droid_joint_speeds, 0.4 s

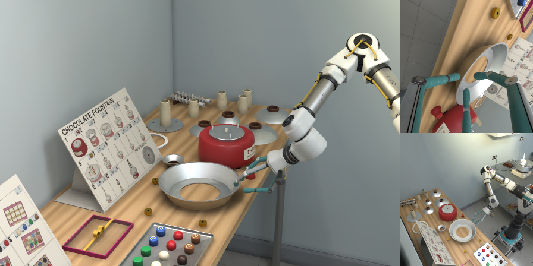R joints -44 134 42 130 -133 62 -75, 597 -223 74, 74 -10 -67, 66 -9 74, 34, tips 0 -22 200, 21 12 200, -21 12 200. Torso joints 271. Base. Camera 115 1512 1078, 31 -86 -42, -94 -34 0

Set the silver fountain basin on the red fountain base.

[-0.03, 0.02, 0.00, -0.02, -0.02, -0.01, 0.01, 0.84, 0.000, 0.004, 0.000, -0.010, -0.007, -0.001, 0.009, -0.007, -0.001, 0.000, 0.000, 0.000, 0.000]
